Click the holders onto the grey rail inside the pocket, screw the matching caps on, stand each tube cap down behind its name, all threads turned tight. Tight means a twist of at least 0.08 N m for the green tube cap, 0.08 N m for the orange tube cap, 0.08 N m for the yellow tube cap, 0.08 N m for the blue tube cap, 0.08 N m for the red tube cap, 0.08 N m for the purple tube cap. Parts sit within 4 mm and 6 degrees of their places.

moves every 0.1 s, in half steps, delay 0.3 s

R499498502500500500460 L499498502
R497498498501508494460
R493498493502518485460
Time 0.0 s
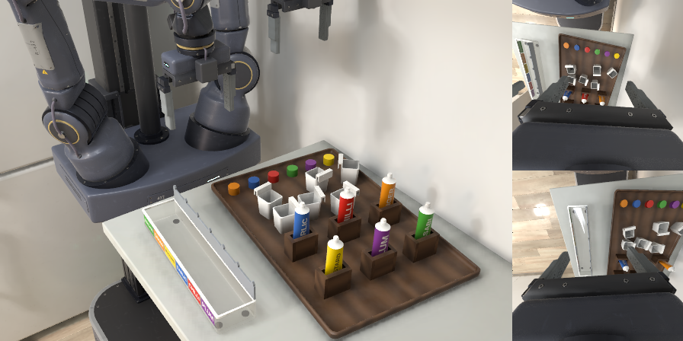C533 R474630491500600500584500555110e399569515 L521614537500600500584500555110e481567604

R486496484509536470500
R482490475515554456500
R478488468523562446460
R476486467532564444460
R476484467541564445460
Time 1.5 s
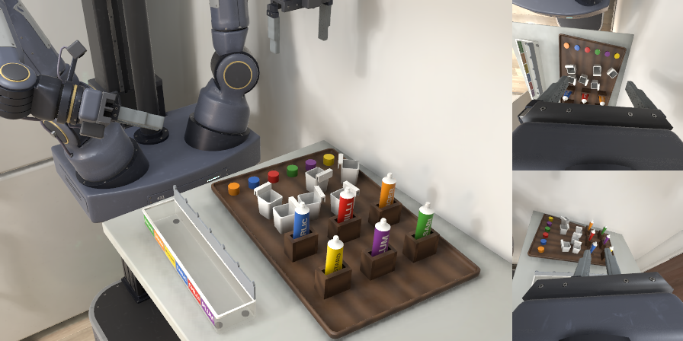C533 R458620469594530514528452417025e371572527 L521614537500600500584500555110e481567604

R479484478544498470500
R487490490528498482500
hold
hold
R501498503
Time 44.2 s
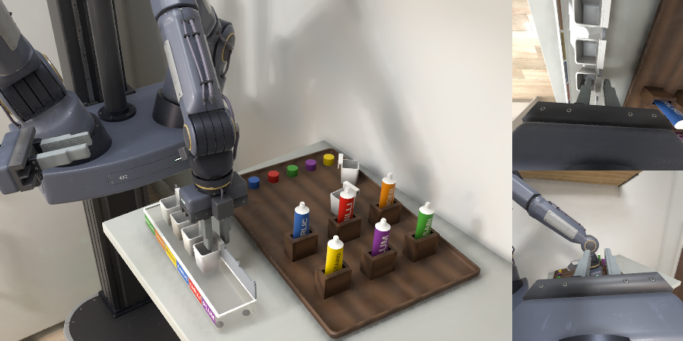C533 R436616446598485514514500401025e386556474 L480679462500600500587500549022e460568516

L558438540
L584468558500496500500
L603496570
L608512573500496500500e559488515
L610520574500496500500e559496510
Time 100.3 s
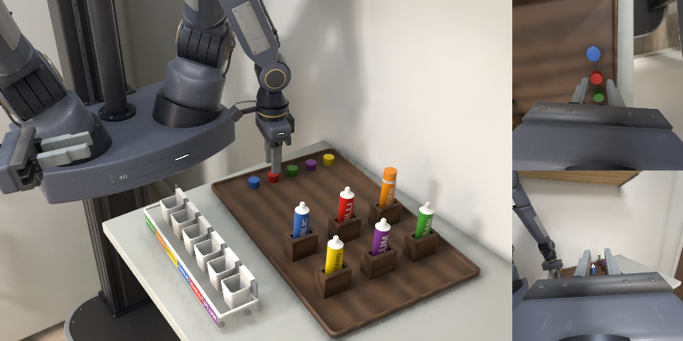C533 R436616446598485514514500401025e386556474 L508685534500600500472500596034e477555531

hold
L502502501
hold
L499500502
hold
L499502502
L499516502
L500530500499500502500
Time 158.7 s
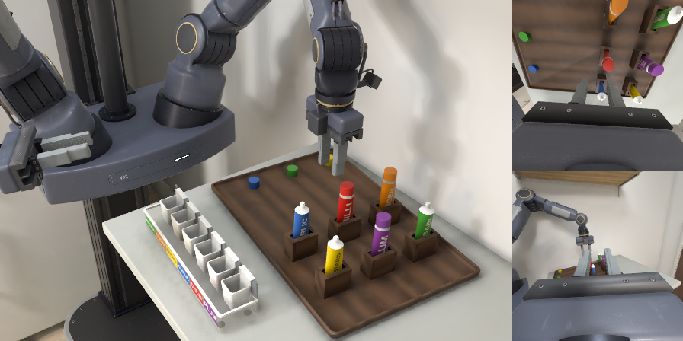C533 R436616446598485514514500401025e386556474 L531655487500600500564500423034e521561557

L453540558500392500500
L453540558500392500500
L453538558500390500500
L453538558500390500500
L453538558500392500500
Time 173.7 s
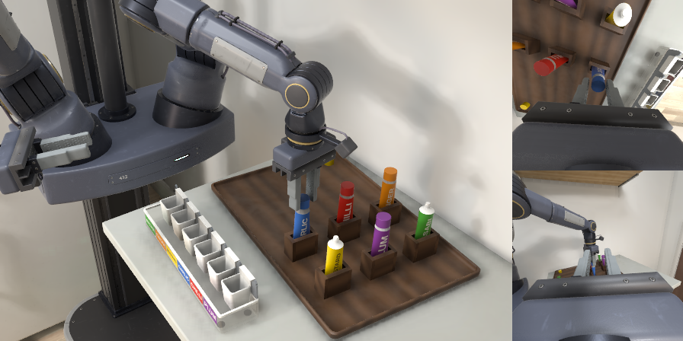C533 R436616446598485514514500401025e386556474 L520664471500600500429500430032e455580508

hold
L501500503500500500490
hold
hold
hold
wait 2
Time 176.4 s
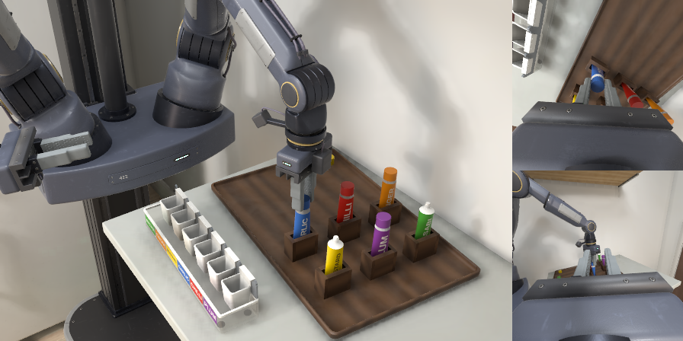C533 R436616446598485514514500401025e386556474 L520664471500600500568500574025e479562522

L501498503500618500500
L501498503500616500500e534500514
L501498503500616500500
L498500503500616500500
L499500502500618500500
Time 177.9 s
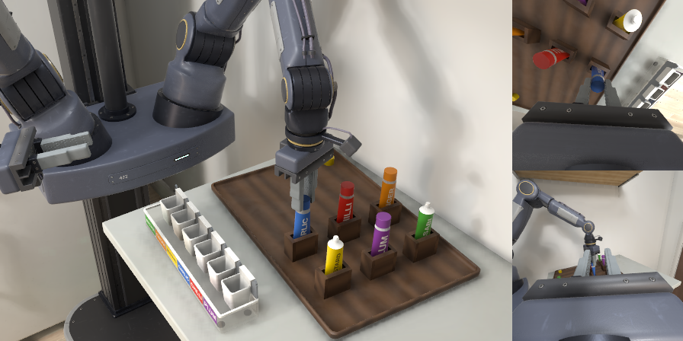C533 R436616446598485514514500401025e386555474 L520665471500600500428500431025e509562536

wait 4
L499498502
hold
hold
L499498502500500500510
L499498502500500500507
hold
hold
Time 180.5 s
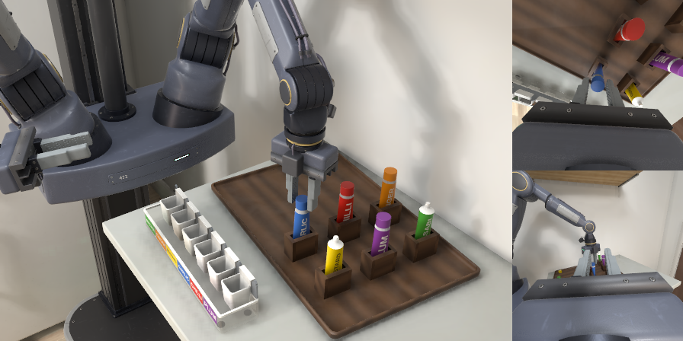C533 R436616446598485514514500401025e386555474 L519664471500600500585500447032e494560529

L501500503500382500500
L501498503500384500500
L501498503500382500500e455514475
L501500503500382500500
L499500502500384500500
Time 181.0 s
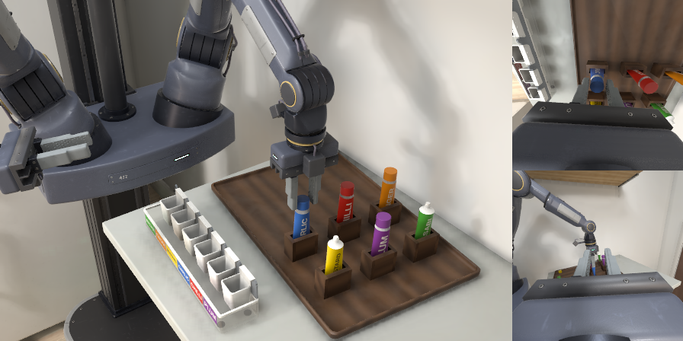C533 R436616446598485514514500401025e386556474 L520664471500600500580500560032e482561523

L501498503500382500500
L501498503500384500500
L501498503500384500500
L501500503500382500500e457530474
L501500503501384498500
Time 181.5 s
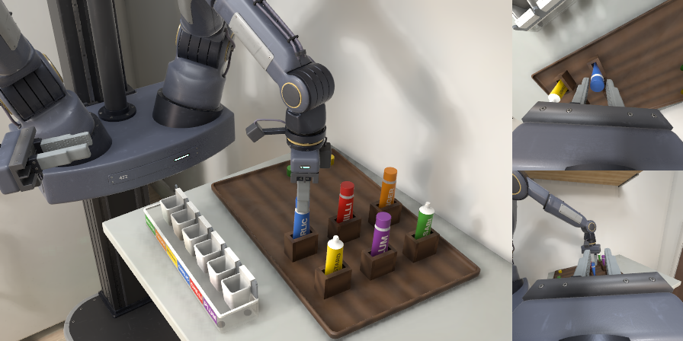C533 R436616446598485514514500401025e386555474 L519664471500600500496500600032e473564518

L499500502501384498500
L499498502498384499500
L501498503498384499500
L501500505500382500500e471536478
L501500503500382500500
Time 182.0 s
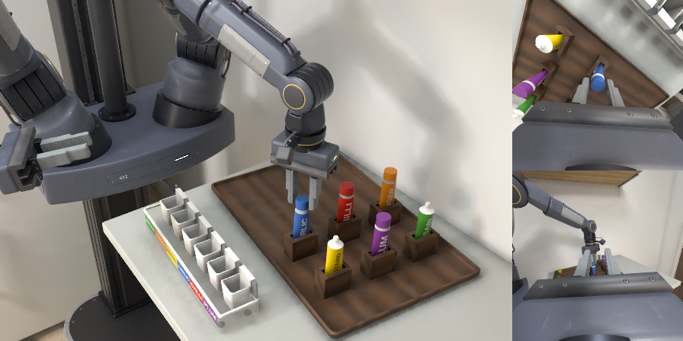C533 R436616446598485514514500401025e386556474 L519664471500600501410500544032e462572512

L501500503500388500500
L501498503500404500500
L501498503500432500500e488522488
L501500503498466499500
hold
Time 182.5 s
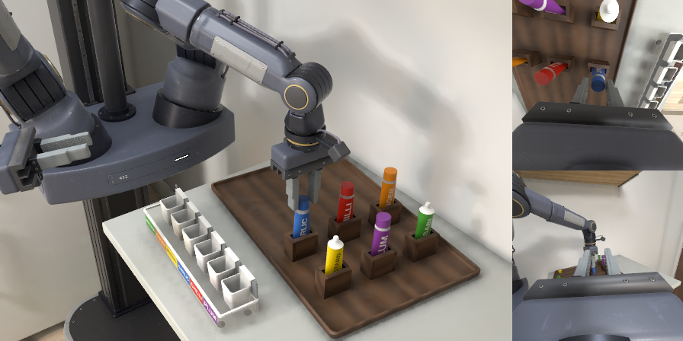C533 R436616446598485514514500401025e386556474 L519664471500600500423500436032e455581507

L501500503500500500500
L501498503
hold
hold
hold
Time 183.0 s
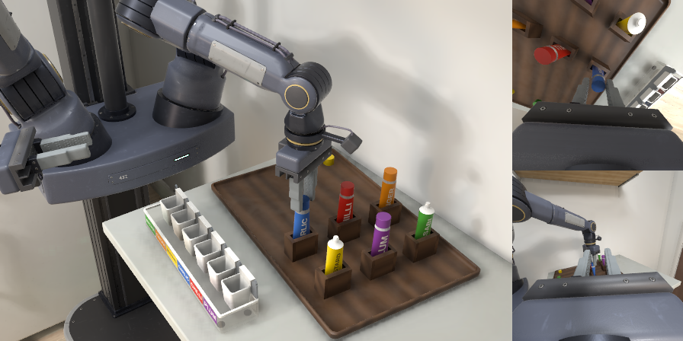C533 R436616446598485514514500401025e386556474 L519664471500600500440500420032e453582506

L502500504
hold
hold
hold
L500498504500500500490
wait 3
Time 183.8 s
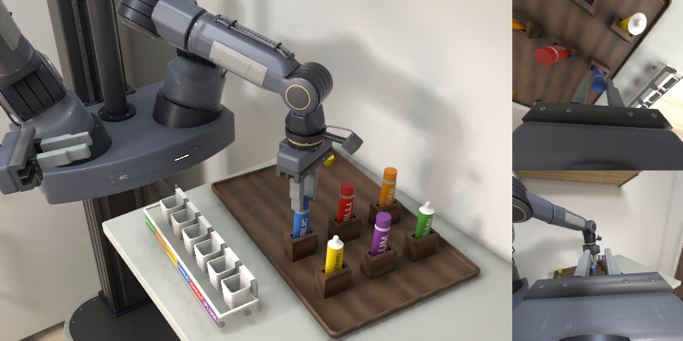C533 R436616446598485514514500401025e386556474 L520665471500600500440500420032e454582506

hold
hold
hold
hold
L501500503500518500500
L502500501500552500500
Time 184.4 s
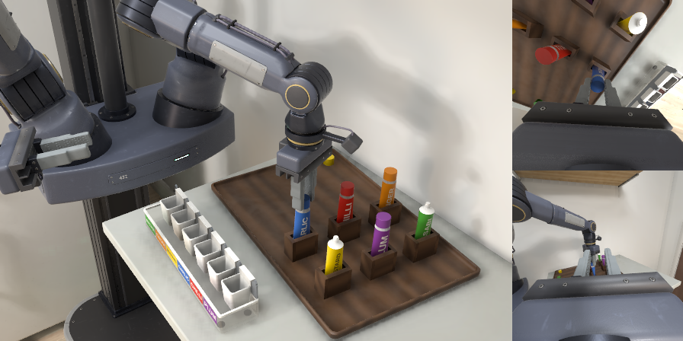C533 R436616446598485514514500401025e386556474 L520664471500600500440500420025e453582506

L502500501499582502500
L501500503499602502500e520476512
L499500502500616500500
L499500502500616500500
L499500502499618502500
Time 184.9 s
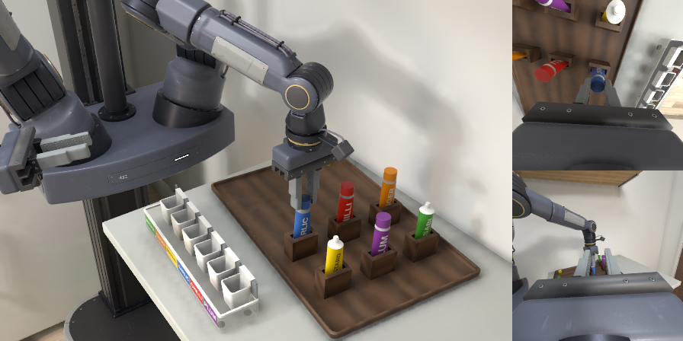C533 R436616446598485514514500401025e386556474 L520664471500600500412500453024e456579508

L501500503499618502500e533472518
L501500503500618500500
L499498502500618500500
L499498502500618500500
L499498502502618501500
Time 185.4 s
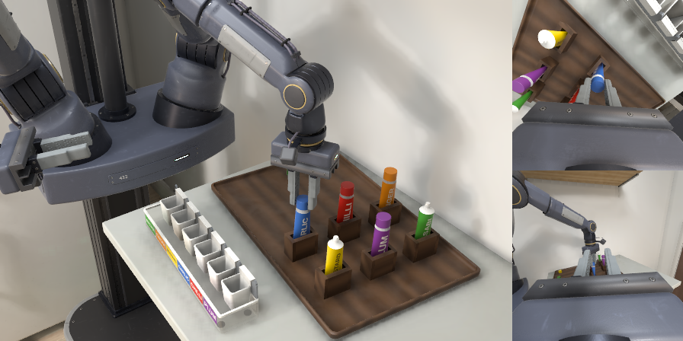C533 R436616446598485514514500401025e386556474 L520665471500600500416500555024e463571513

L500498504502618501500e538482518
L500498504499616502500
L498500503499618502500
L498500503500618500500
L498498503500618500500e537490516
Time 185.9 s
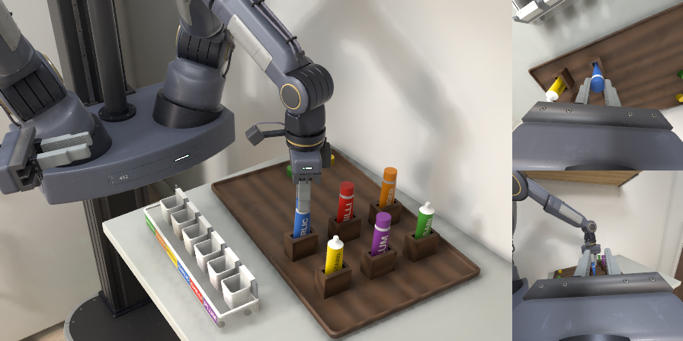C533 R436616446598485514514500401025e386556474 L520665471500600500509500600024e472565518

L500498504502616501500
L501498503500616500500
L501498503500616500500
L500498504500618500500
L501498503500616500500
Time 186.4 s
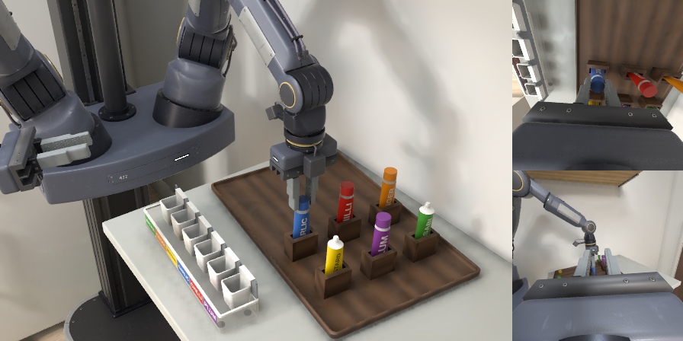C533 R436616446598485514514500401025e386555474 L519665471500600500592500538024e483561524

L501500503500618500500e536502515
L500500504500616500500
L500498504500618500500
L501498503502616501500
L501498503502618501500
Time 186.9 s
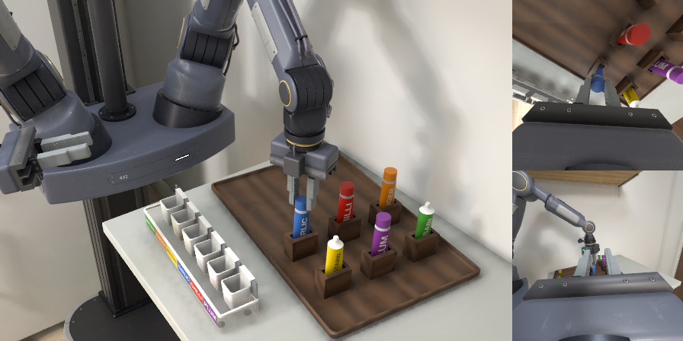C533 R436616446598485514514500401025e386556474 L519665471501600500570499429024e496560530

L501500503499618502500e533508511
L500500504499618502500
L500500504500618500500
L501500503500610500500
L501500503500598500500
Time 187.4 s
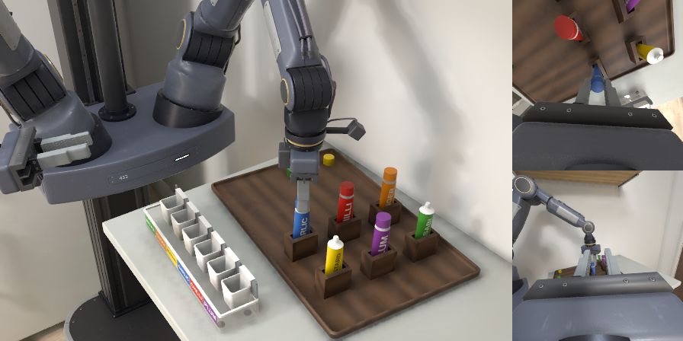C533 R436616446598485514514500401025e386555474 L520665471500600500481500402025e504561534

L501500503502570501500
L499500502500536500500
L499498502500510500500
hold
hold
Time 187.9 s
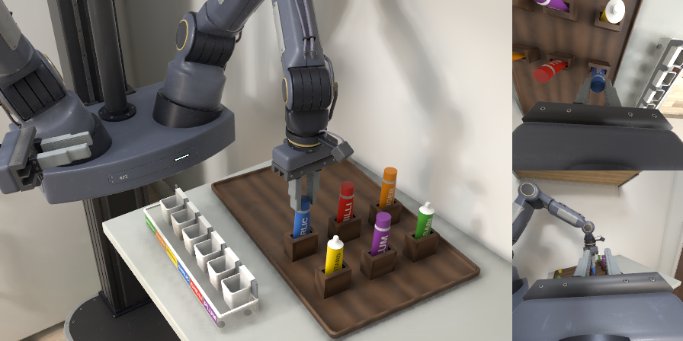C533 R436616446598485514514500401025e386555474 L520665471500600500415500447025e511563537

L499498502500500500510
hold
hold
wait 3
L501488503
L500468504
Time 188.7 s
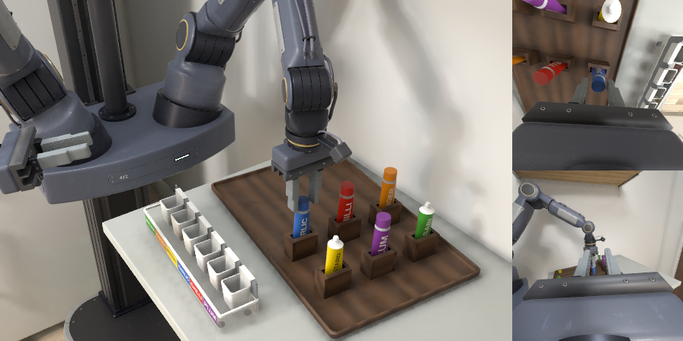C533 R436616446598485514514500401025e386555474 L520665471500600500414500448034e512563536

L502454513500484500500
L507452527500458500500
L511470547500428500500
L515496560500406500500e476472532
L518516570500394500500
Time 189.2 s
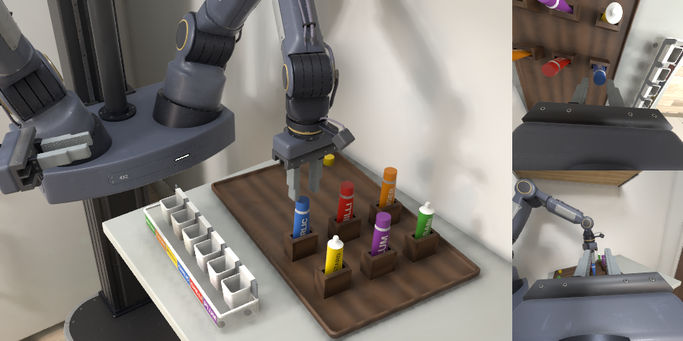C533 R436616446598485514514500401025e386555474 L520658473500600500419500441034e511561539

L517524571500388500500
L518524570501388498500
L520526571501386498500
L517526569500390500500
L517528571500388500500e484490507
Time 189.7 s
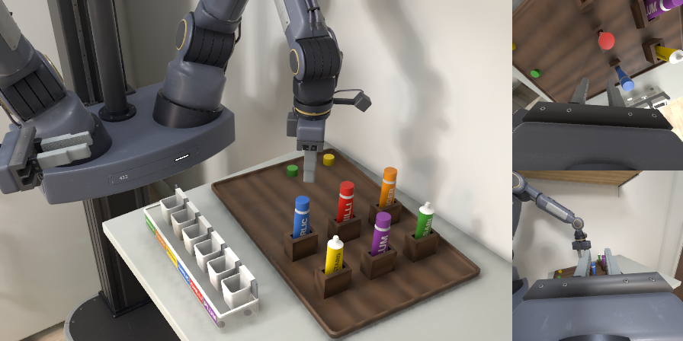C533 R436616446598485514514500401025e386556474 L525660491500600500507500400034e505553549

L517526569500390500500e485492502
L518526570500386500500e487494502
L517526571500386500500e491496499
L517528571500386500500e491498495
L517528571500388500500
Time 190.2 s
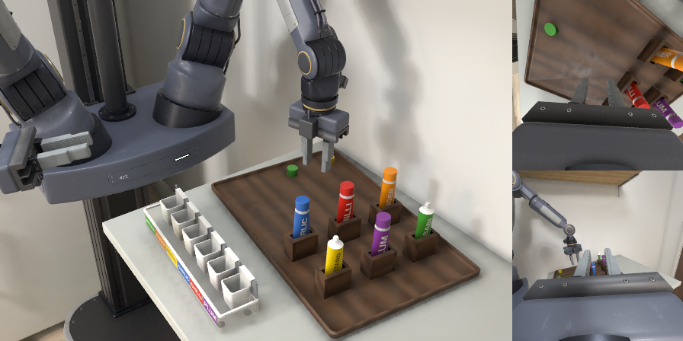C533 R436616446598485514514500401025e386556474 L530667507500600500584500445034e502551552

L519528573502388501500
L518526570502388501500
L517526569500390500500
L516526570500390500500
L517528571501388498500
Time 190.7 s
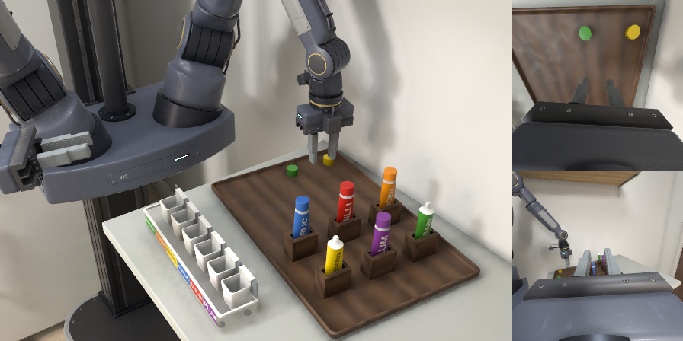C533 R436616446598485514514500401025e386556474 L535675526500600500589500545034e500550551

L518528570501388498500e518518478
L517526569500390500500e524520480
L515522560500406500500
L511516544500434500500
L507510527500460500500
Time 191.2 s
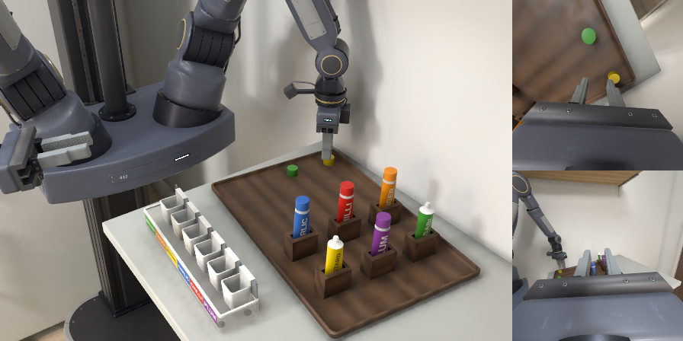C533 R436616446598485514514500401025e386556474 L539682544500600500507500600034e504553548

L503502511500484500500
hold
hold
L497500501
L497508501500500500500
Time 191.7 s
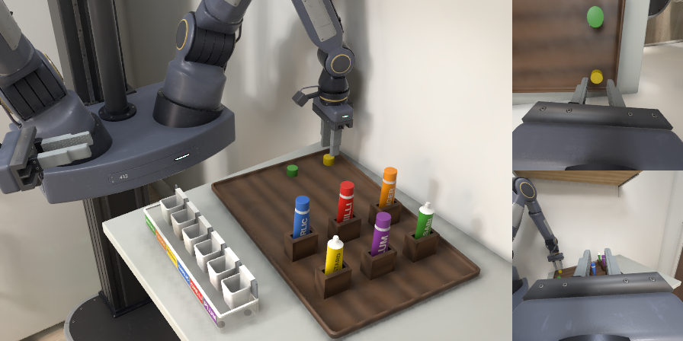C533 R436616446598485514514500401025e386556474 L542685552500600500464500593034e508556546

L497526501
L498534499
L500532500
L499518502
L496508502
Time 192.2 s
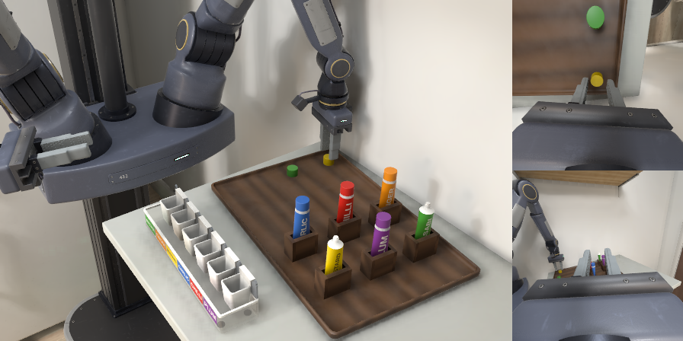C533 R436616446598485514514500401025e386556474 L541690551500600500464500593034e512559545

hold
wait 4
L500498500
hold
L500500500
hold
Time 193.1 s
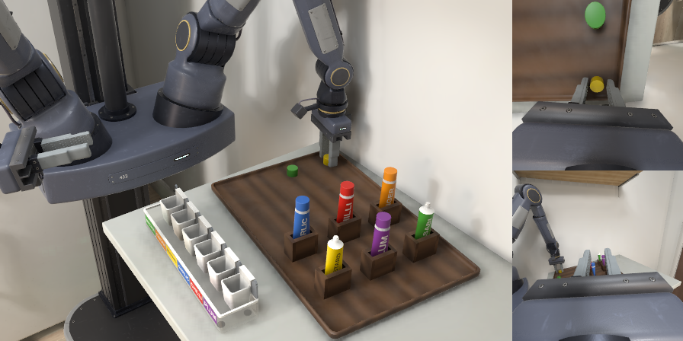C533 R436616446598485514514500401025e386556474 L541693551500600500464500593034e515561545

hold
L499498502500500500487
hold
hold
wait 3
L499496502
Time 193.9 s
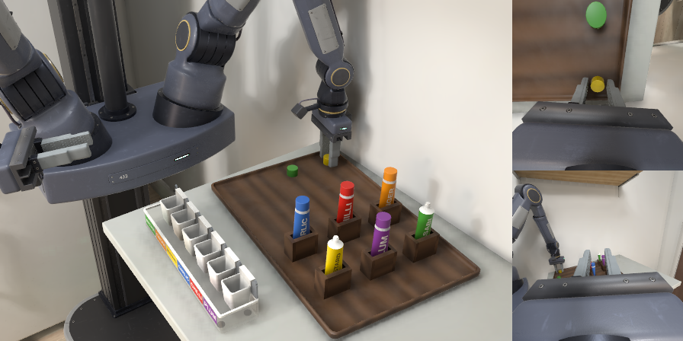C533 R436616446598485514514500401025e386556474 L541692551500600500464500593030e515561545

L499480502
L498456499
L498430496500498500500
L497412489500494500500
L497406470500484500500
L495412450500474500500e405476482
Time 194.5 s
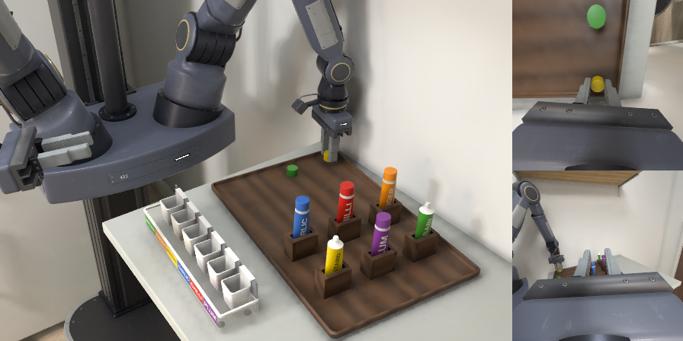C533 R436616446598485514514500401025e386556474 L542688551500600500464500593025e511558545

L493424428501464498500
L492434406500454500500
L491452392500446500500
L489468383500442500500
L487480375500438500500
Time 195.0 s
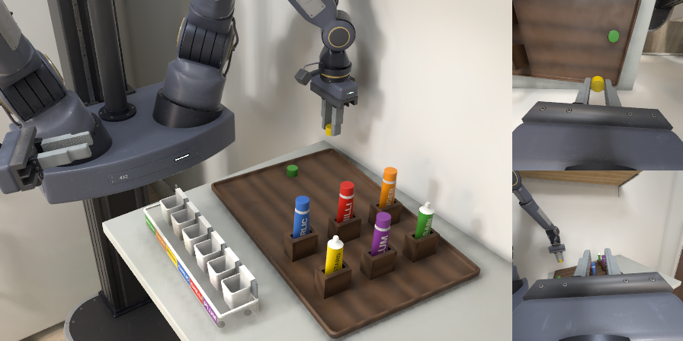C533 R436616446598485514514500401025e386556474 L540665540500600500448500585025e487550543

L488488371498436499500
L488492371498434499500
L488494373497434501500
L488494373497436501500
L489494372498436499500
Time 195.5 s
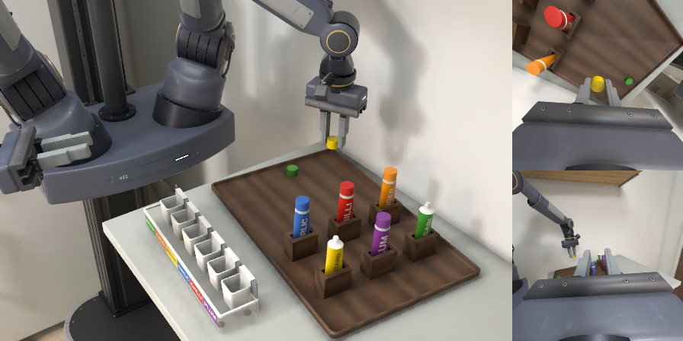C533 R436616446598485514514500401025e386556474 L537657509500600501411500546025e471560524

L489494372498434499500e497572444
L490496374497434501500
L491496373497434501500
L490494382498440499500
L493494411498454499500
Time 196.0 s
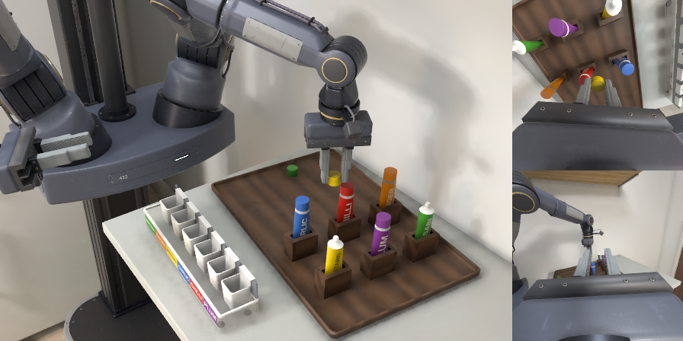C533 R436616446598485514514500401025e386556474 L534656474500600501401500489025e466577508

L497496440497468501500
L502496473497482501500
L501498494
hold
L501498503
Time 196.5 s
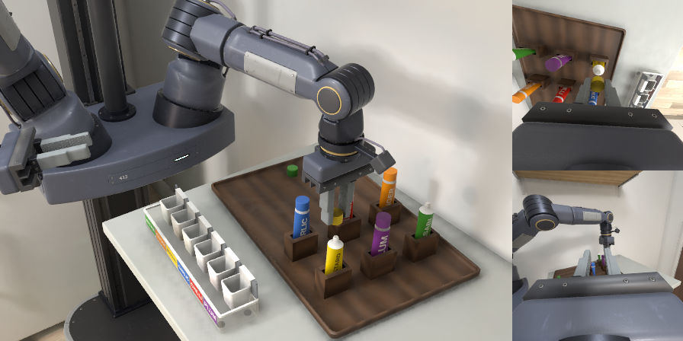C533 R436616446598485514514500401025e386555474 L531655446500600501417500444025e474592500

L502500504
L504514505
L503530507
L501532505
L502526504
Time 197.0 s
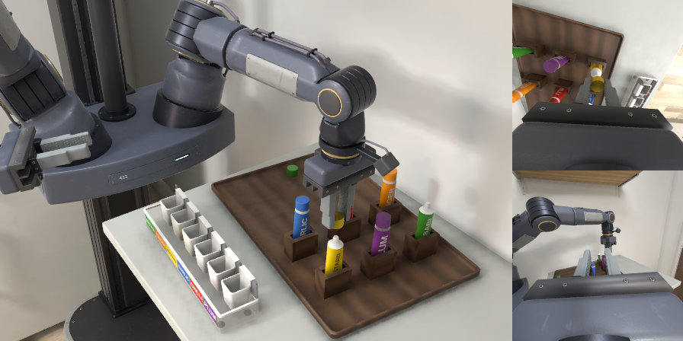C533 R436616446598485514514500401025e386555474 L531655446500600500418500442025e474591500

L501518503e497518493
L501512503e499514495
L500506504
L500504504500506500500
L501502503500534500500
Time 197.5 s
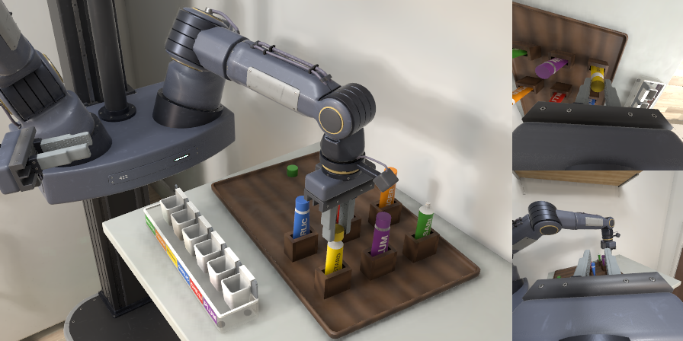C533 R436616446598485514514500401025e386555474 L532662446500600500418500442025e473595498

L499502502500568500500
L501502503500594500500
L501502503500610500500e509492505
L501502503500614500500
L500502504500618500500
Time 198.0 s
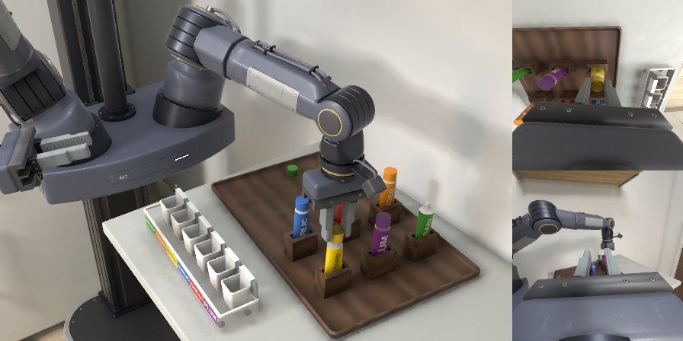C533 R436616446598485514514500401025e386555474 L532663446500600500402500482025e474593499

L500502504500618500500e511488505
L501502503500618500500
L501502503500618500500
L501502503500618500500e516490505
L501502503500618500500
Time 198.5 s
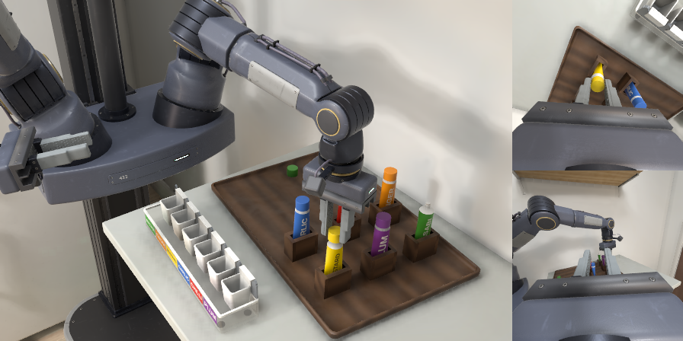C533 R436616446598485514514500401025e386556474 L531663446500600500436500576025e477589501

L501502503500618500500
L500502504500620500500
L500502504500620500500e518492504
L501502503502618501500
L501502503502616501500
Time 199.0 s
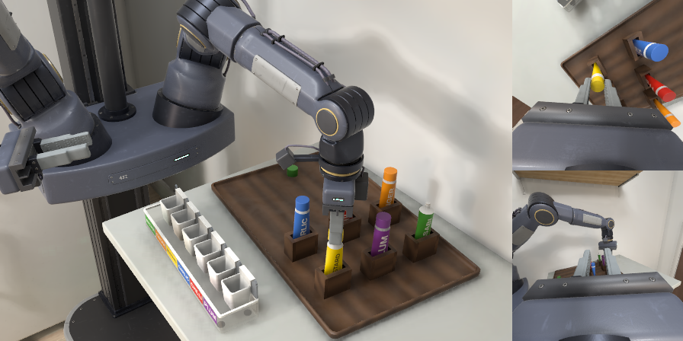C533 R436616446598485514514500401025e386556474 L531663446500600500526500597025e480586503

L501502503500618500500
L502502504500616500500
L501502503500616500500e521494508
L501502503500620500500
L501502503500616500500
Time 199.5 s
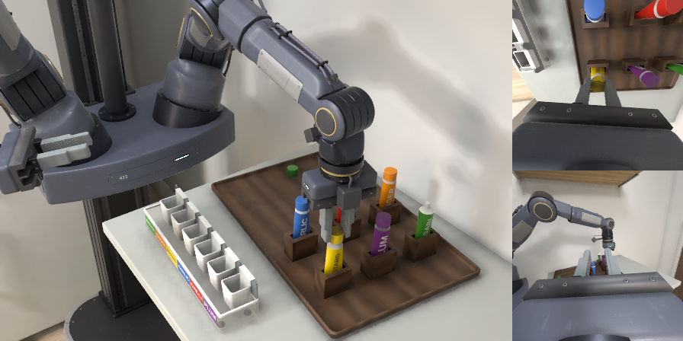C533 R436616446598485514514500401025e386556474 L532663446500600500597500524025e485582506

L501502503500614500500e521496508
L501502503500616500500
L501502503500616500500
L501504503500618500500
L501504503500618500500e522500506
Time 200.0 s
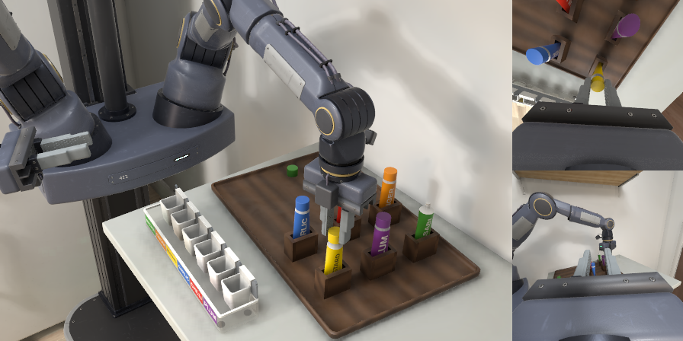C533 R436616446598485514514500401025e386556474 L532663446500600500568500426025e490580508

L501502503500616500500
L501502503500618500500
L501502503499618502500
L501502503499612502500
L499504502500582500500
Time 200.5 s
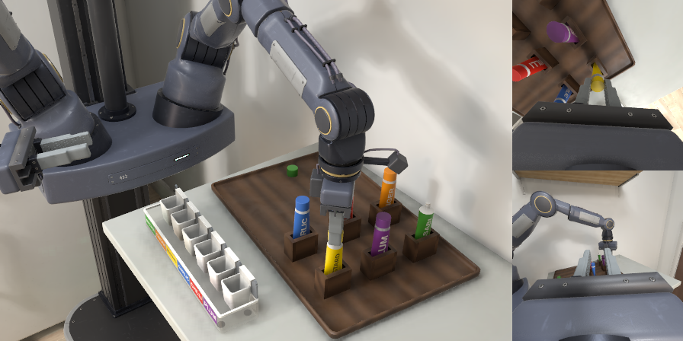C533 R436616446598485514514500401025e386555474 L532663446501600500468500405025e496579511

L498504503502554501500e543510517
L498504503502540501500e574520529
L500504504499536502500e587530534
L501504503499530502500e576538530
L502502501
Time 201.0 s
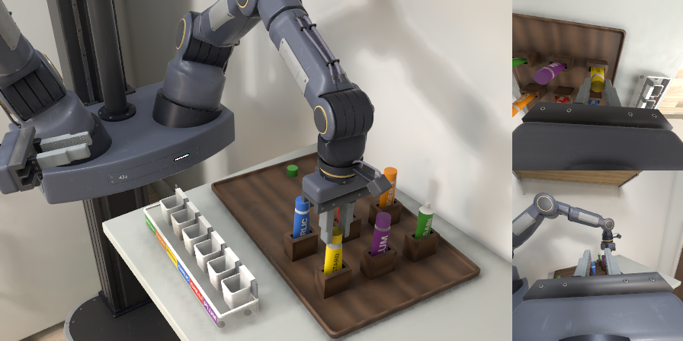C533 R435616446598485514514500401025e386555474 L531663446500600501411501454025e504579515

L502502501500506500500
hold
hold
L500502504500498500510
L500502504500498500507
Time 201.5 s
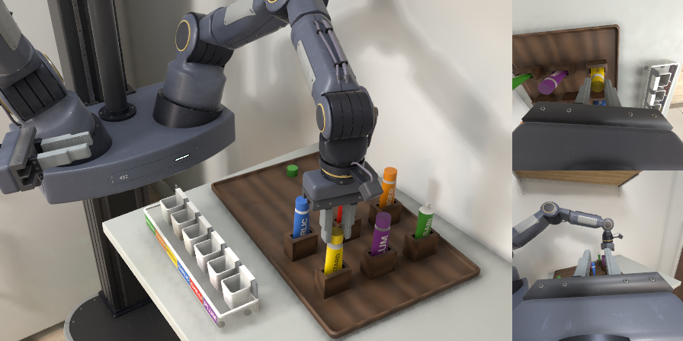C533 R436616446598485514514500401025e386556474 L532664446500600500404500471025e518584520

L501502503
hold
hold
hold
L501498503498490499500
L499498502498460499500
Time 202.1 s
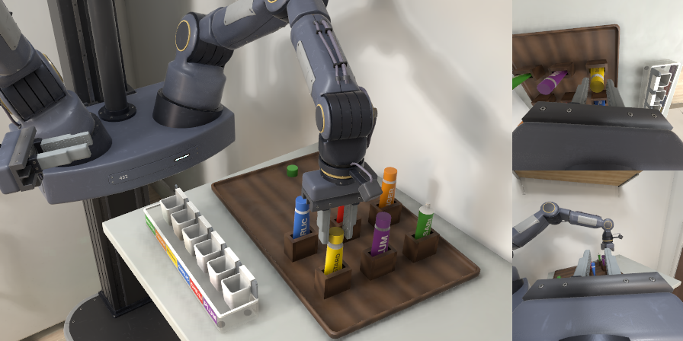C533 R436616446598485514514500401025e386556474 L532664446500600501405500470032e518584520

L499498502500428500500
L498498503500404500500
L500498504500390500500
L501498503500382500500
L502498501500384500500
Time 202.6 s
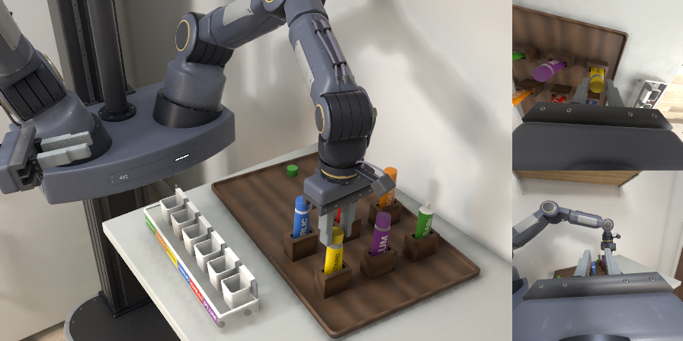C533 R436616446598485514514500401025e386555474 L532664446500600500421500438032e517583520

L499498502500382500500
L499498502500384500500
L501498503500384500500
L501498503500384500500
L500498504500382500500
